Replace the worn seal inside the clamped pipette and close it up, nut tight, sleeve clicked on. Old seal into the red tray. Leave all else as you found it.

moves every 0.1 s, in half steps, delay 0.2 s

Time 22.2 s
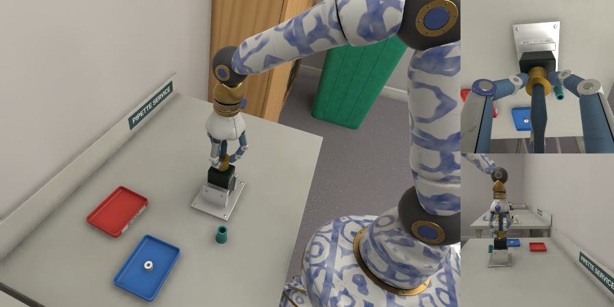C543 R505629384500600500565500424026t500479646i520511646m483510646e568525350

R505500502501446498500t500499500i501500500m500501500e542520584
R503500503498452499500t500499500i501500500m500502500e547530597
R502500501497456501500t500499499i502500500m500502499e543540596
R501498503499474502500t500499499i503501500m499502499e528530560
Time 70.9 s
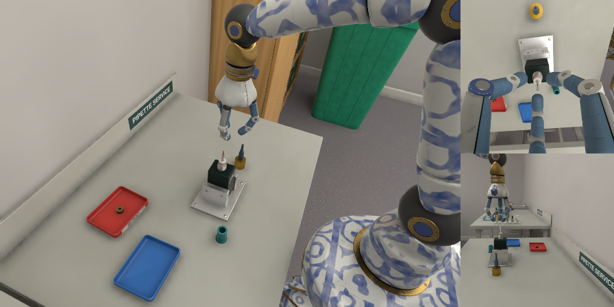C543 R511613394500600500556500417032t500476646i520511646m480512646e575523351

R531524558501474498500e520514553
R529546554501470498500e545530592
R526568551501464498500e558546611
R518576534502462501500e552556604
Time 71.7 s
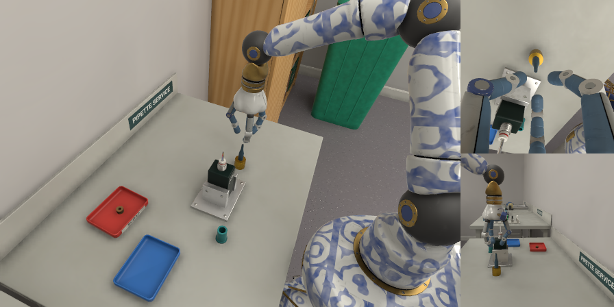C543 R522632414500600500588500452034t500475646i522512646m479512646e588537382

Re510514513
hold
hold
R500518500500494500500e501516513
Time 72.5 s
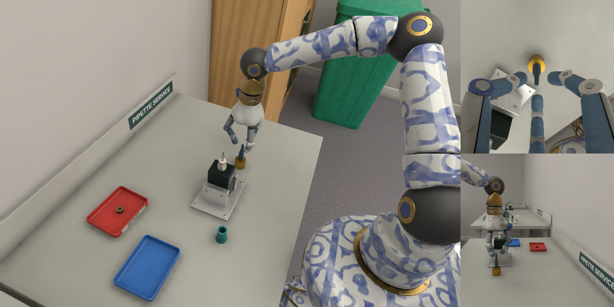C543 R521642415500600500596500472033t500476646i521512646m479512646e594550395

R500538500500486500500t500503499i496498499m504498499e509548528
R500518500t500499501i501501502m499501502e508530517
Rt500502499i497498499m503499499
Rt500507498i492495497m508495497
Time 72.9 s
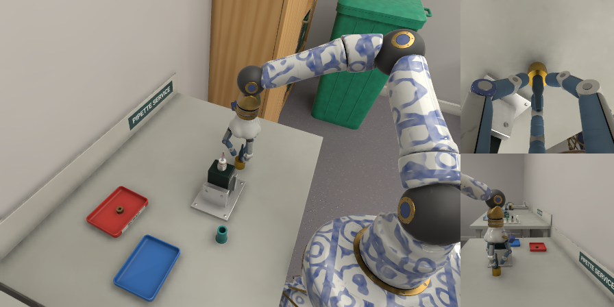C543 R521654415500600500598500482024t500480646i517510645m483510645e595560402

Rt500501500i499499500m501499500
Rt500503499i496498498m504497498
Rt500506498i492495496m508495496
Rt500510496i487493493m513493493
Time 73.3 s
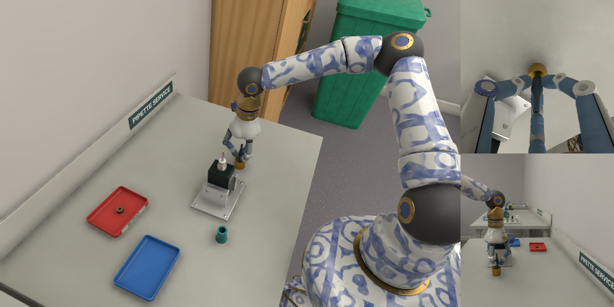C543 R521654415500600500598500482017t500483645i514508645m486508645e595562402

hold
hold
hold
hold
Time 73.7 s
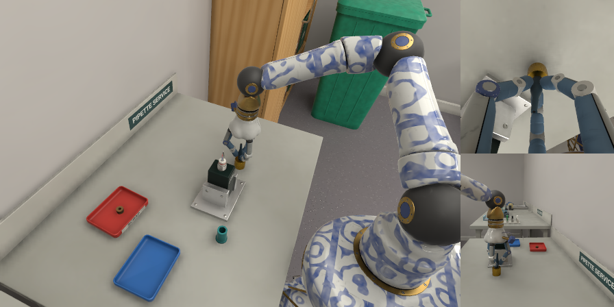C543 R521654415500600500598500482011t500485644i511506643m489506643e595562402

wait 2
R500486500e506500501
R501470498e513500501
R501466498e513500501
R500466500e509498500
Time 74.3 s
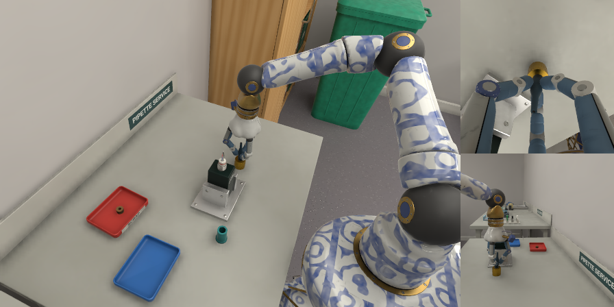C543 R521652415500600500598500482011t500485644i511506643m489506643e596562402

R499452502e511492496
R500434500500502500500e511488494
R501418498e513490495
R500404500500502500500e511490494
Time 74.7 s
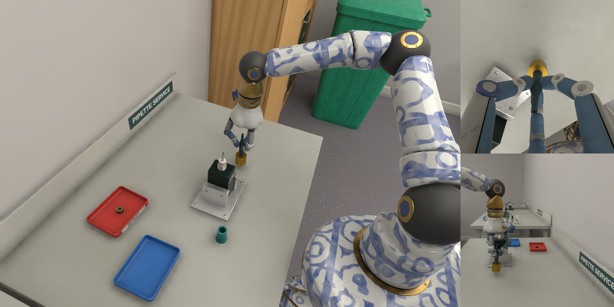C543 R521642415500600500598500482011t500485644i511506643m489506644e598561402

R500398500e505488493
R499400497498502499500e497486492
R496402489499504497500e489478486
R488404477501504498500
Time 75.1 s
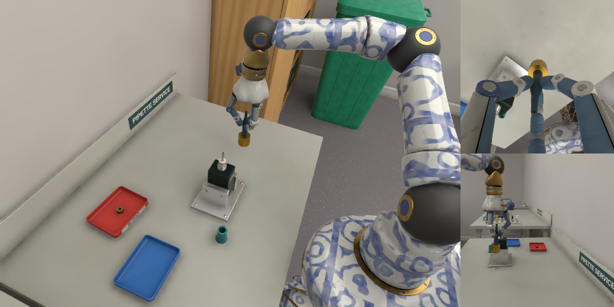C543 R521621414499600500598501480011t500485644i511506643m489506644e601558401

R477420457
R468440438500502500500
R464462423
R459480414498502499500
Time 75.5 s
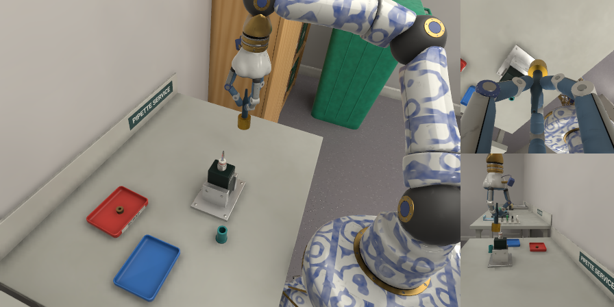C543 R517603408500600500598500478011t500485644i511506643m489506644e598551396

R460492417498502499500e461488485
R464504427500504500500e465494489
R475524447
R485542469499502502500
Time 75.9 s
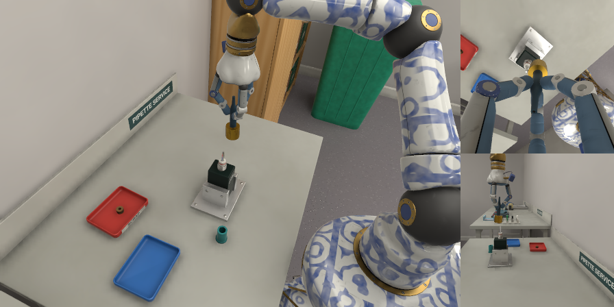C543 R509599390500600500597500476011t500485644i511506643m489506644e590546392

R493542486497502501500
R497534497
R500518500500502500500
hold
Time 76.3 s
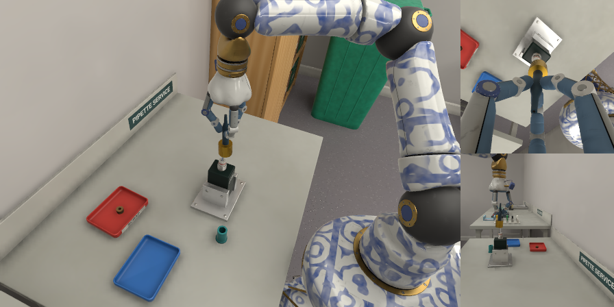C543 R506607384500600500597500475011t500485644i511506644m489506644e586547392

hold
R500500500
hold
R497504501
R497508501
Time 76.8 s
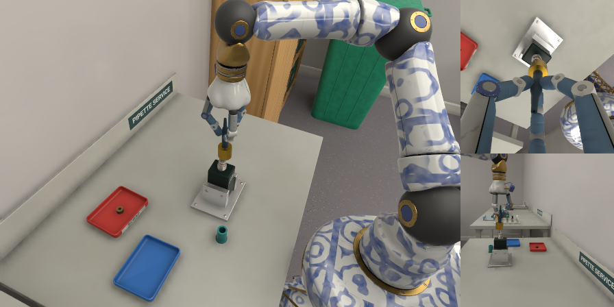C543 R506609384500600500596500474011t500485644i511506644m489506644e586548392

R497508501t500508496i489495495m510493495
R497508501
R498510499
R500510500
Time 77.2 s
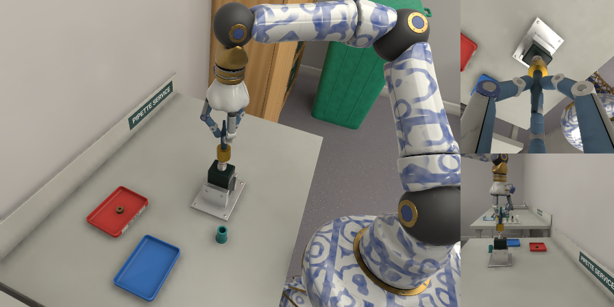C543 R505610384500600500596500474011t500485644i511506644m489506644e585548393

R502510501
R502510501
R500510500
R501510498
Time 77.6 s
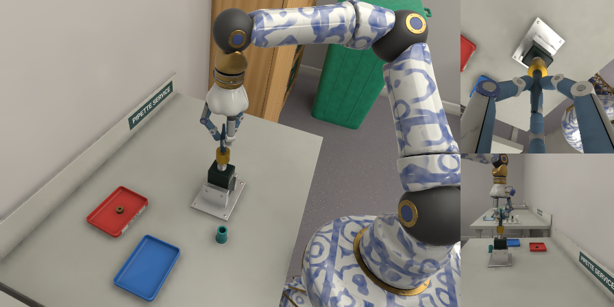C543 R505613384500600500596500474011t500485644i511506644m488506644e585549393

R503510499
R502510501
R500510500499500502500m511494493
R501510498
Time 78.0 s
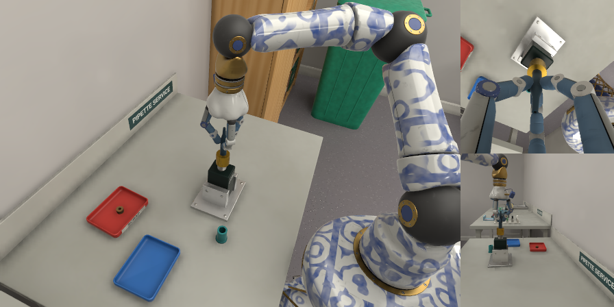C543 R505615384500600500596500474011t500485644i511506644m488506644e585550394

R503510499
R500510500
R500510500
R500510500
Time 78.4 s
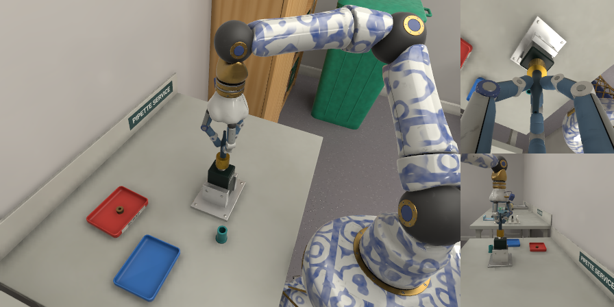C543 R506617384500600500597500474011t500485644i511506644m489506644e586550394

hold
R500498500
hold
hold
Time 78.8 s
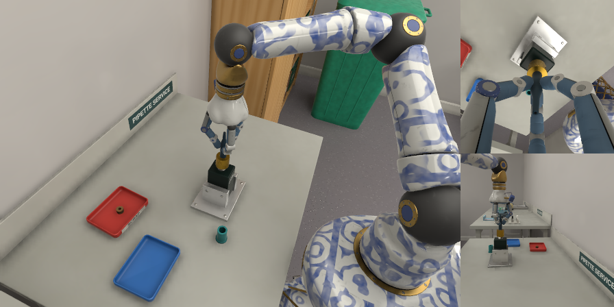C543 R505619384499600500597500474011t500486644i511506644m489506644e586551395

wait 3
R500500500t500505498i493496497m507497497
Rt500501500i499499500m501499500
R500502500t500499500i501500500m499500500
R498510499500496500500t500499500i501501500m499500500
R498518499500494500500t500498499i501501499m498501499
R500518500501494498500t500497500i502501500
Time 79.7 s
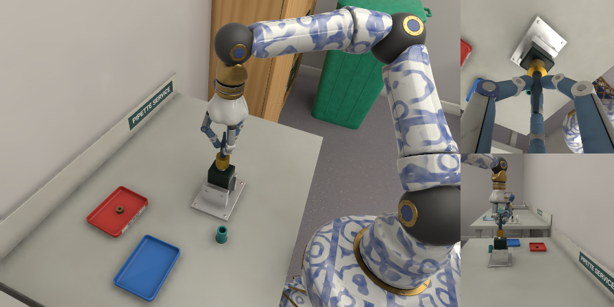C543 R505618384500600500597500474013t500484645i512507645m488507645e586551395

R500518500501494498500t500491501i508505501m492505501
R500522500500494500500t500490502i511506502m490506502
R500526500500494500500t500492501m491506502
R499526502500494500500t500495501i506503501
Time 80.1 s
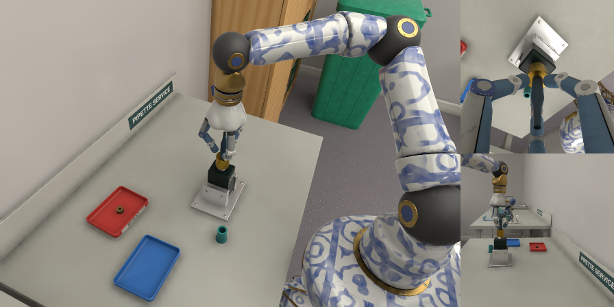C543 R505623384501600500598499479026t500478645i518510645m482509645e585552395

R500522500m497502501
R500512500500498500500
hold
R500500500
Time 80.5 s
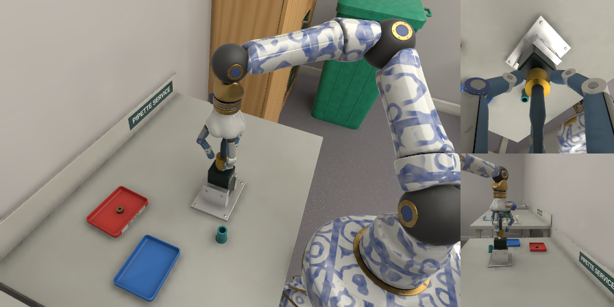C543 R505628384501600500598499482041t500471646i525514646m476514646e584554397

hold
Rt500504500i496498500m504498500
R500500500
Rt500505500i496498500m504498500
Rt500505500i496498500m504498500
Rt500504500i496498500m504498500
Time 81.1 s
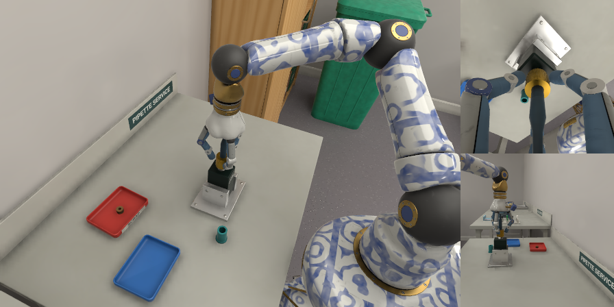C543 R505628384501600500598499482036t500474646i523513647m478513646e584555397

Rt500499500i498499500m499500500
Rt500505498i493496497m507496497
Rt500512495i485491492m516491492
Rt500514494i483490491m518490491
Rt500512495i485492493m515491493
Rt500511495
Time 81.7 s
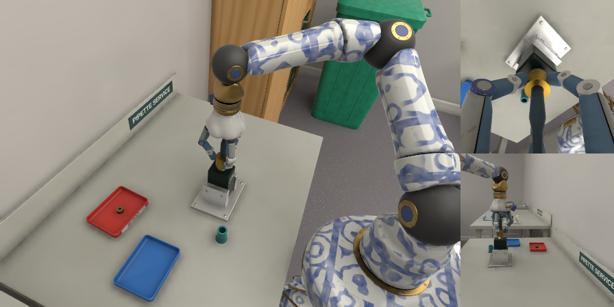C543 R505628384501600500598499483029t500478646i519511646m480512646e584555397

hold
hold
R500500500502532501500
R500500500501568503500
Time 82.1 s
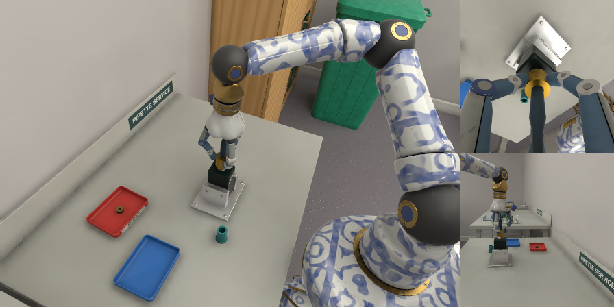C543 R505629384501600500598499483028t500478646i519511646m481512646e584555397

R500500500499590502500e500474480
R500500500500602500500t500512494i483491491m516489491
R500500500500608500500t500514494i481490490m518488490
R500500500502610501500t500516493i479488488m520487488e496466470
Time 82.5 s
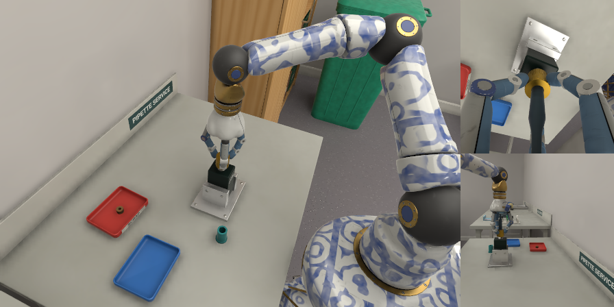C543 R505629384500600500582500443028t500479646i519511646m481512646e584551394

R500500500502610501500
R500500500500610500500
R500500500499610502500
R500500500501610503500e491470466
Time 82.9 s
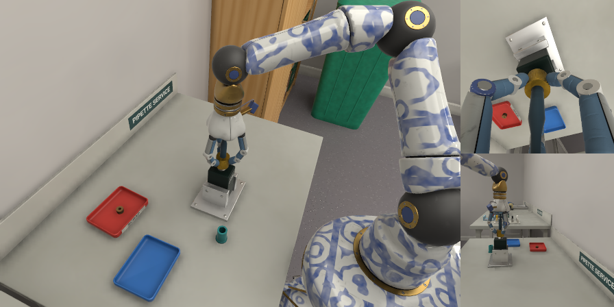C543 R505629384500600500524500403028t500479646i519511646m481511646e583543387

R500500500502610501500
R500500500500610500500
R500500500500610500500
R499500502500610500500e490482469
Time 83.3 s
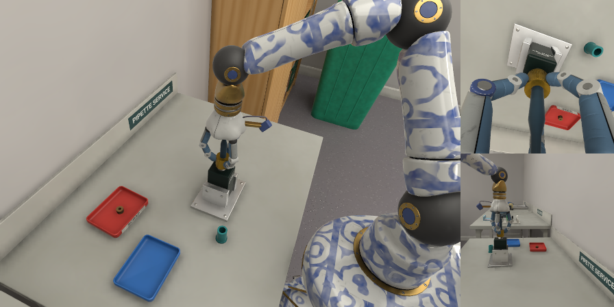C543 R505629384500600500436500423028t500479646i519511646m481511646e581536379

R500500500502608501500
R500500500502608501500
R499500502501610503500
R499500502499610502500e491488476
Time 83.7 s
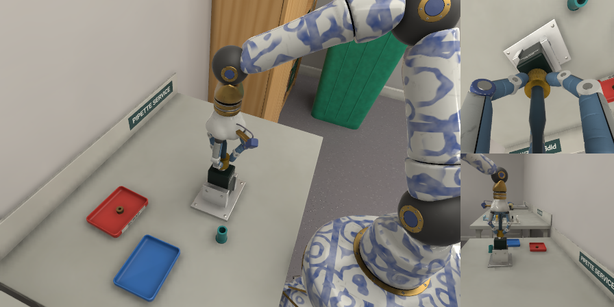C543 R505629384501600500400501496028t500479646i519511646m481511646e578531371

R501500503500610500500
R501500503500610500500i480489489m520488489
R500500500502610501500
R500500500502608501500e492494479
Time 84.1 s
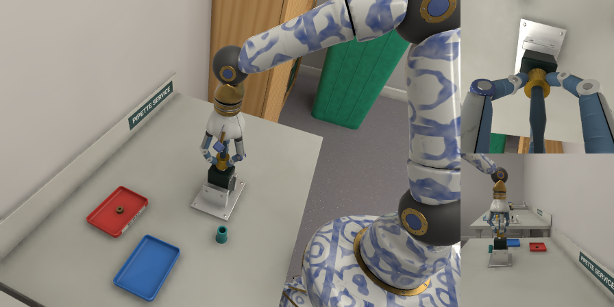C543 R505629384500600500423500564028t500478646i519510646m481511646e575528365

R502500501502608501500
R502500501500610500500
R502500501500610500500
R502500501502610501500
